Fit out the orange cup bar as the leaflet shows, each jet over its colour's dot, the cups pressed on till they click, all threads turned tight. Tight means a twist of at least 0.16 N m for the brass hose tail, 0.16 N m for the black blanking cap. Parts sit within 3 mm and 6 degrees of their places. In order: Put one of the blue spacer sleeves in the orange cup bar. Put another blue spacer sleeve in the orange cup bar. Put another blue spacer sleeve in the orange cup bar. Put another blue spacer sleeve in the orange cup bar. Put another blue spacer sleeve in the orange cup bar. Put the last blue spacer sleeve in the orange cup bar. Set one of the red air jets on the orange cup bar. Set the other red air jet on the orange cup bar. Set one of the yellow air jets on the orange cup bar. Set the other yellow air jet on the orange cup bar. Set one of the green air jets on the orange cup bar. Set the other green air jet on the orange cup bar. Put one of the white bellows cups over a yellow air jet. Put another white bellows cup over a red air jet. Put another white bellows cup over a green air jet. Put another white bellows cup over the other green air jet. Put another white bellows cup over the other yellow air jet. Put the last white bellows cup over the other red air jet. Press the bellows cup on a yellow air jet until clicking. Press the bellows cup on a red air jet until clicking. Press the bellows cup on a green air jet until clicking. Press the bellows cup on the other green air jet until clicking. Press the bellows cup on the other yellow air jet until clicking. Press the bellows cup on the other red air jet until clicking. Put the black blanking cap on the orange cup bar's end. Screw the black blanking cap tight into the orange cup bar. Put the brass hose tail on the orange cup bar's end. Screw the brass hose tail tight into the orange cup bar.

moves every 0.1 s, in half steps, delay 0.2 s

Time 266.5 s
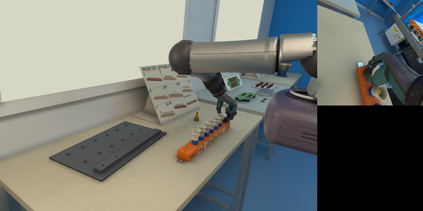C517 R585591509499600500599501513019t515533623i524567625m506565625r490540564l478540558e523516424

R506496501498632501500l500501498
R504496499500632503500t504525490r500500497l500500498e596484608
R506496498500632503500t503523491i499489497m499489496l500500498
R506496498500616503500t501511497i499495499m500495498r500500499l501500500
R505496496498596501500t500499500i500501500m500501500r500500502l500500501
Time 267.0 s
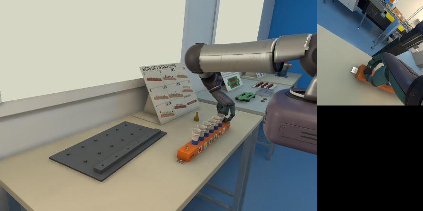C517 R585591510501600500561500421018t515532624i523566625m506564625r491540560l479540554e543516450

R505496496498548501500t501498500i500503500m500503500r500500502
R502498496501498502500t501497500i500506500m500505500l500500501e500504503
R500500497502446503500i500503500e462514471
R498500497501408502500t502500500i500499500
R496498498500404500500i500498500
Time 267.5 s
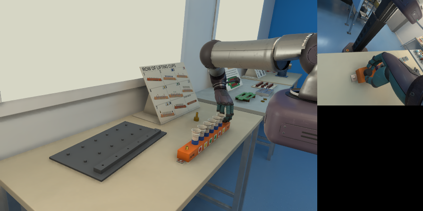C517 R586590510501600499520499402025t513527624i524569625m506567625r491540561l479540555e551514457

R498498497500420500500
R499496498500440500500e455514451
R500498497500452500500
R500498497500456500500
R500498497500456500500
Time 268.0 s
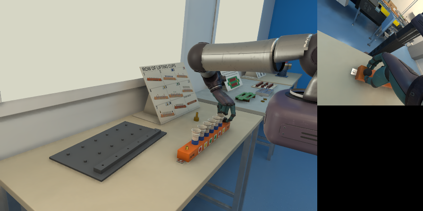C517 R585590510500600500570500429027t515527624i524568625m506570625r491540561l479540555e539516446

R500500497500436500500
R500500497500408500500e443502422
R499500496500386500500t500498500r500500501l500500501e435502401
R499498496502374499500t500497500i500501500r500500502l500499502
R502496496502374499500m500501500l500499503
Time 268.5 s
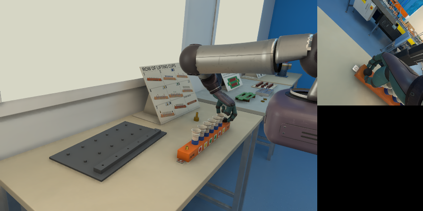C517 R585591510500600500593500463027t515527624i524568625m506570625r491540561l479540555e531517436

R502496496502378499500r500500502e465440442
R505496496502390499500t500505500i500497500m500496500r499500503l500500503
R505498496502408499500t500505500e507376517
R505498496503432498500i500502500m500495500
Rt500504500m500501500
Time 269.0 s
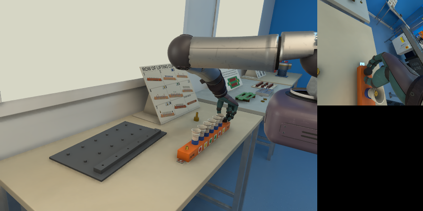C517 R585590509499600499587501549029t515525624i524569625m506570625r491540564l479539558e521509421

Rt500504500
R502498499500496500500t501507498i500495500m500496499l501500499
Rt501514496i499491499m500491498r500500497l501500497
Rt501514495m500491497
R501500502501502502500t501517494i499492498m500491496r500500497
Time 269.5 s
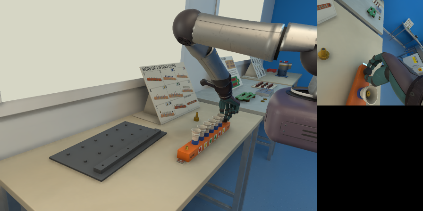C517 R585590509501600500569500572023t515530624i524570625m506568625r490540566l479539560e524493426

R500500500501518502500t501518493m500491496r500500497l501500498
R500500500501540502500t502520493i499491497m500490496l501500498e476584468
R500498500500570500500t502521493i499491498m499489497r500500497l500500498e480624465
R500498500499596498500t503525491i498489497m499487495r500501497l500500498
R500498500499614498500t504526490m499486495l500500498e517602520
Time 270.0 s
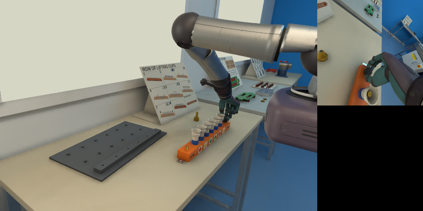C517 R585591509499600500575500566020t515531624i524566625m506566625r490540561l479539556e523498424

R501498502499626498500r500501498l500501498
R503498500499630498500i498488496r500501498l500501498e553540583
R504498502500632500500
R506498501500632500500
R506498501500632500500r500501499l500501499e590488617
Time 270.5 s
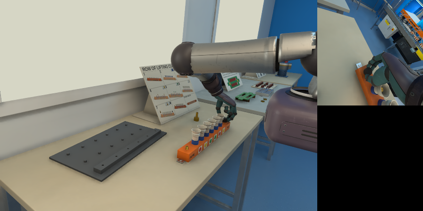C517 R585591509500600500600500494019t515532624i523567625m505566625r490541558l478540553e526517428

R506498498498632501500
R506498498498632501500t503524491i499490497m500488495
R506498498498618501500t501511497i500496499m500494498e592484582
R505498496498596501500t500500499i500501500m500501500r500499501l500499501
R505498496500548503500t500498500i500503500m500503500
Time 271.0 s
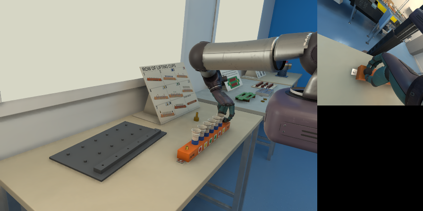C517 R585591510501600501554500416019t515531624i523566625m505565625r490542556l478541551e543515450

R502498496500498503500t501497500i500505500m500505500
R500498497500446503500t501498500i500504500e466512473
R498498497500406503500i500499500m500502500
R498498497500382500500
R498498497500372500500i500498500e406518405
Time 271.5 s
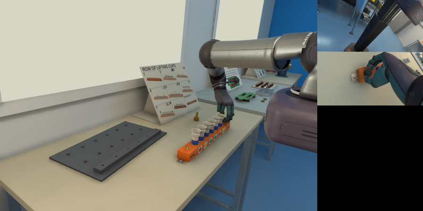C517 R586591510500600500528500404028t514527624i524570625m505570625r490541557l478540552e549514456

R498496497500370500500t500498500
R499496496500368500500t500497500i500501500r500499503l501500502e414516385
R501496494502368499500r500500502
R502498496502368499500r500500502
R502498496503374498500i500501500m501500500r500500502l500500502e448472412
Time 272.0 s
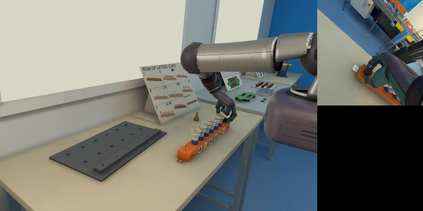C517 R585591510499600500592501461029t514525624i524568625m505570625r490541558l478540553e531516437

R502498496502380496500
R505498496503392498500t501504500i500502501m501495500r500500506l501499505
R505498496502408499500e506378515
R506498498502438499500m500495500
R503498498502486499500t500503501m500501500l500500501
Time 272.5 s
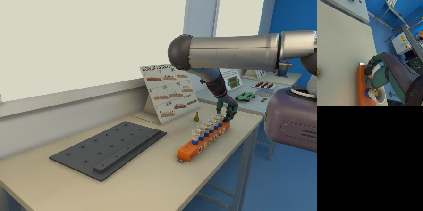C517 R585591509499600500588501547030t515524624i524570625m506569625r490540562l478540556e521509421

R500498500502532499500t500503501
R497498500500576500500t500503500e487618472
R500498500499602498500t500505500
R502498499499618498500t500506500
R504500499499626498500t500506498i500496499m500496499e543552570
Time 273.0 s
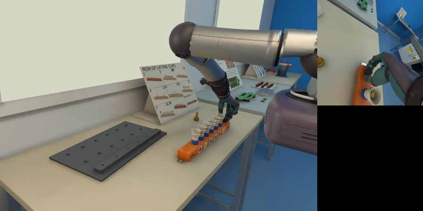C517 R585591509499600500584501554025t515529625i524571626m507568625r490541566l479539559e521505422

R506498501499630498500t502515495i499491498m499490497r500500498l500500498
R507498502499632498500t504524489i498486496m499485494r500500497
R507496502499632498500t505525489i498487497l501500497e585494616
R508496501500632500500t505526489i498487497r500500497
R508496501500632500500m500489496r499500497l501501498e601486607
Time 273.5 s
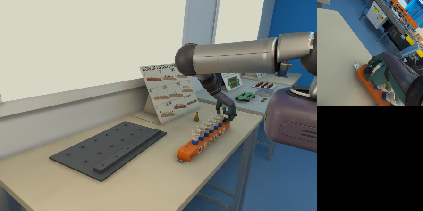C517 R585591509500600500595500469018t514534624i524568625m506565625r490541564l479539558e529517434

R509496499498628501500t504519494i499491498m500493498r500500498l500500499
R508496497498610501500t502506498i500498499m500498499r500500501l500500501
R508496497500580503500t501499500i500502500m500502500
R505496496500528503500t502498500i500505500m500504500e523500518
R503496498500478503500t502498500i500506501m500505500r500500501
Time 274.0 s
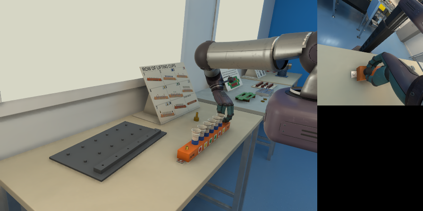C517 R585591510501600500533500406018t512532624i523566625m506564624r490540561l479540556e548514455

R500498497501428502500i500502500m500503500
R499498498501396502500t502501499i500498500m500501500
R498498497501378502500e408520411
R498498497500370500500
R499496496500368500500
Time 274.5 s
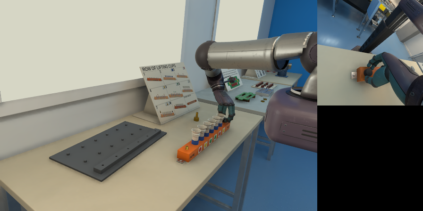C517 R586591510500600500548500412027t513528624i523570625m506569624r490540563l479540557e545515452

R499496496502368499500e416510385
R499496496502368499500
R502498496502370499500
R502496496500376497500e456462426
R505498496502382499500t501499501i500499500m500499501r500500503l500499503
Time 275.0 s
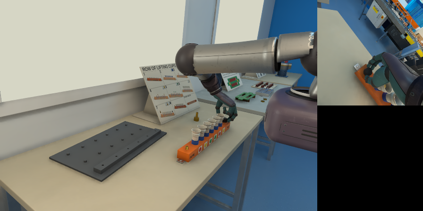C517 R585591509499600500599501486025t514528623i523569625m506569624r490540563l479540557e527517430

R503498498502398499500t501502501i500496500m500497501
R503498498502414499500i500501500m500496501l500500502e513370525
R503498498503442498500t500504500i500501500m501500500
R503498498503468498500t500502500
R503498498t500507498i500495499m500495498r500500499l500500499
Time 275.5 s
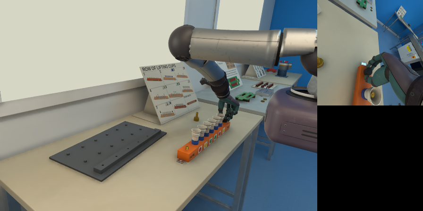C517 R585591509499600499578501562023t515529624i524568625m506567626r490540566l479539560e522502423

Rt501518494i499489498m499489496r500500497l500500497
Rt501519494l501500497
Rt501516494i499493498m500491497r500500497
R502498499500506503500t501518494i499492498m500491497r500500497l501501498
R502498499500526503500l500500498
